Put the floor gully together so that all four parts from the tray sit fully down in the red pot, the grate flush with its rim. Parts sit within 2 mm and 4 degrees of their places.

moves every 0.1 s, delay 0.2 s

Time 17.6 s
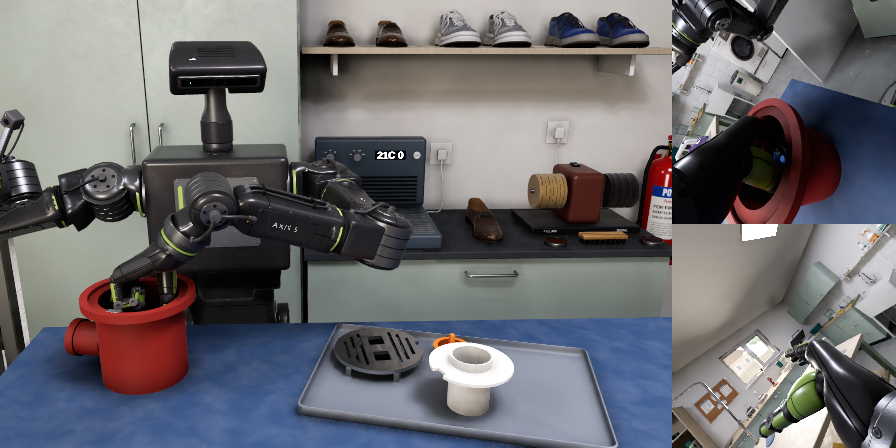C517 R364542441531486406407473474096t515488623i521606624m504606625r487607622l472604602e315594523 L432604454494598479596500472020t515471624i524436625m506435625r490459561l478460555e519581487

L501493501r500500502
L500489501
L500483501r500500502
L501477501r500501501l501501501e496484499
L501470501r500501501e494479499
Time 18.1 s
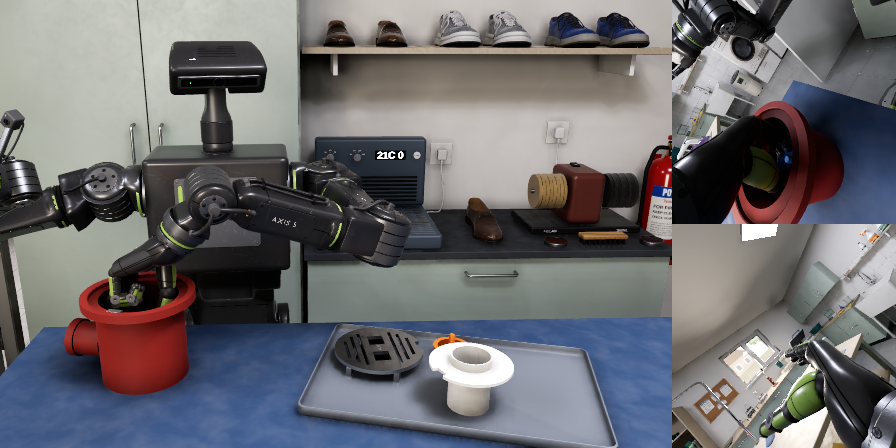C517 R364542441530486406407473474096t515488623i521606624m504606625r487607622l472604602e315594523 L432601454494598479596500472020t515471624i524436625m506435625r490458564l478460559e519579487

L501464501r500501501e492478499
L501465501e492480500
L501470501
L502480501
L501488501
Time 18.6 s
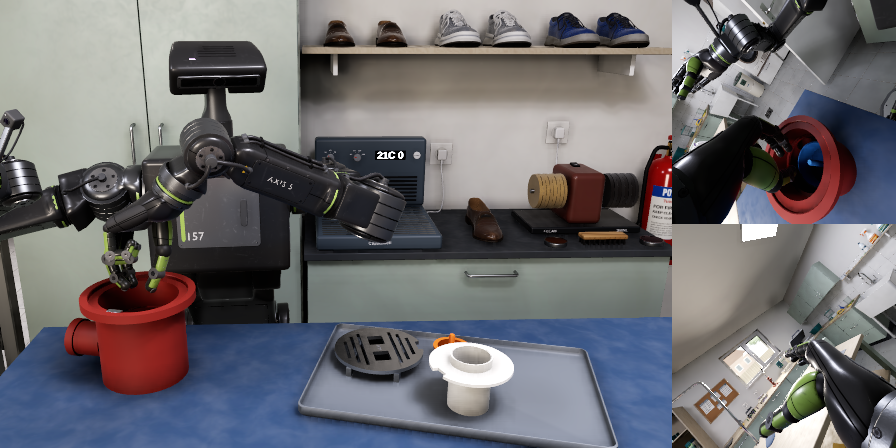C517 R364542441530486406407473474096t515488623i521606624m504606625r487607622l472604602e315594523 L432585454494598479596500472020t515471624i524436625m506435625r490460566l479461560e516569486

L501495501
hold
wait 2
Lt500501500i500497501m500501499
Lt499510502i499487503m500508494
Lt500524502i498473502m499519477
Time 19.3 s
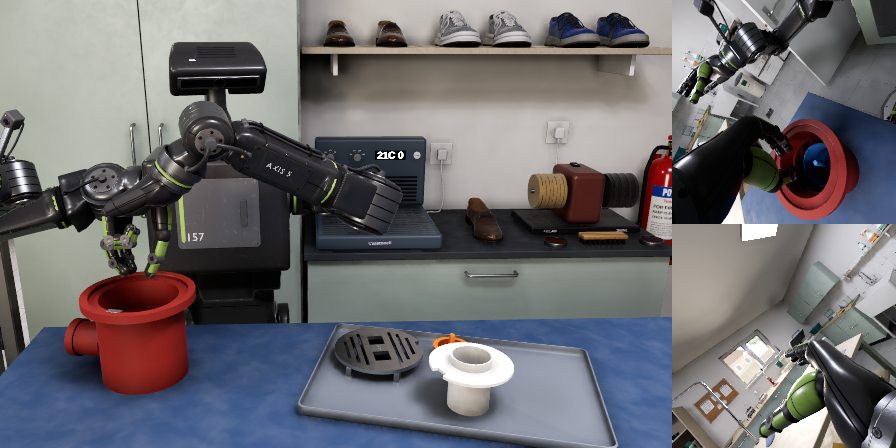C517 R364542441530486406407473474096t515488623i521606624m504606625r487607622l472604602e315594522 L432580454494598479596500472020t515471624i524436625m506435625r490460566l479461560e515566487

Lt500533500i494467499m500520461
Lt501531497i495472496m500511459
Li494484496m501503476
Lm501501491
Lm500500496
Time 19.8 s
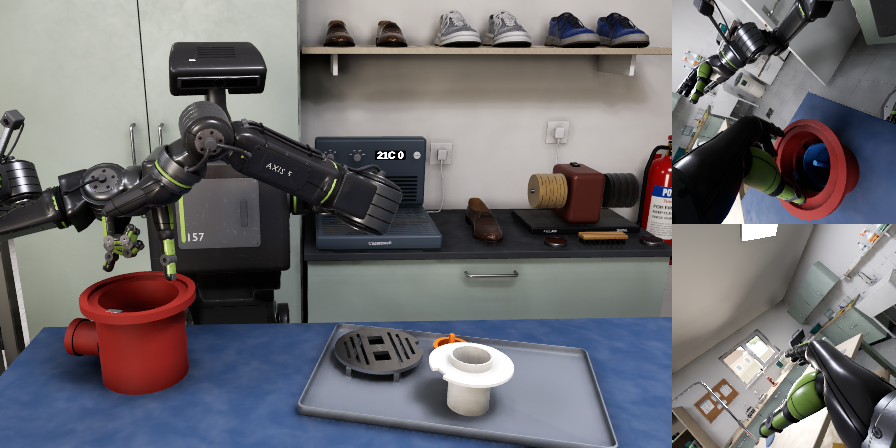C517 R364542441530486406407473474096t515488623i521606624m504606625r487607622l472604602e315594522 L432580454494598479596500472064t515507625i518398625m506457581r490460566l479461560e515566487

Lm500499497
L502496501t500489501i500511502
L503491501500499500500t500489501
L513487499499496501500t500486501i500513501
L529484496498492503500t500497500i500503500
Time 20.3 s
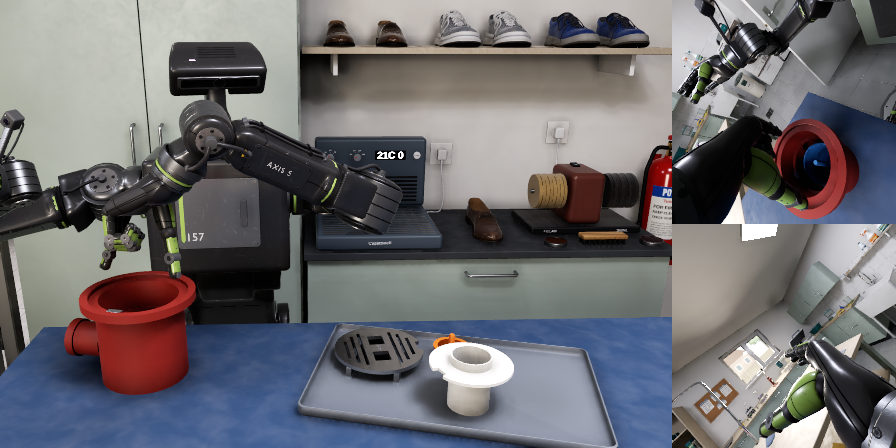C517 R364542441530486406407473474096t515488623i521606624m504606625r487607622l472604602e315594522 L432579453494598479596500472062t515506624i515401625m506457575r490460566l479461560e515566487

L544485494496489505500t500485501i500516501m500500498r500500498l500499498
L552491493494487506500t500496500i500503500m500500499r499500500l500499500e548505518
L554498492493486505500r500500501
L553501492493486505500t500496499i500502499r500500501
L552502492494486505500t501481498i501519498m500500498r500500497l500500498
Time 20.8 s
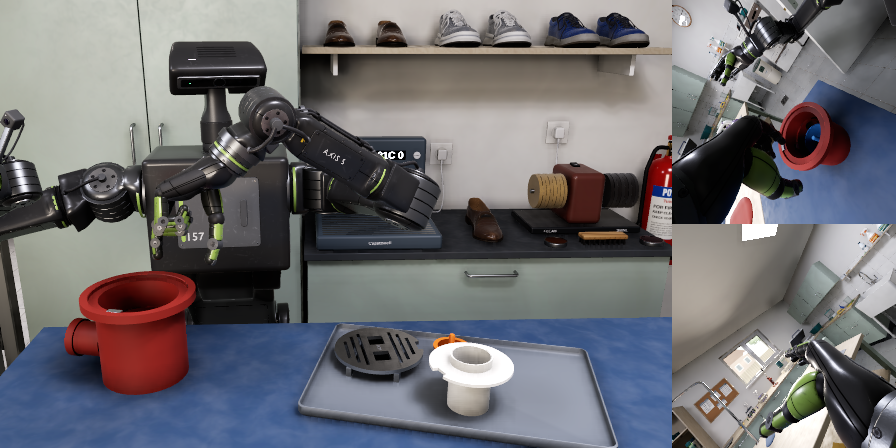C517 R364542441531486406407472474096t515488623i521606624m504606625r487607622l472604602e315594523 L452573450491595471599506491040t515491625i515415626m506456573r490460565l479461559e531566492

L552503491495485504500t500495500i500505500m500500501r500500499l500500499
L552504491497484502500t499508500i499492500r500500501l500501500
L552504491498484501500r500500502l500500501e528505527
L552504491499484502500e524503526
L552505491500484502500t500503500e521505525
